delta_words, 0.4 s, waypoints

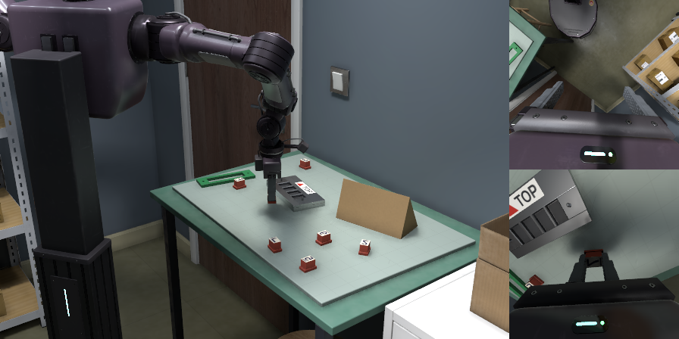R 34 723 1574, 0 100 6, 2 6 -100, 27. L -576 389 1928, 0 100 0, -95 0 31, 110. Base. Camera 797, -1 38 92, 100 2 0

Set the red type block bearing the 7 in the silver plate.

R right 28 up 5 away 65 tipaway 2 cw 41 tipright 1 close 26 L away 1 B500500500
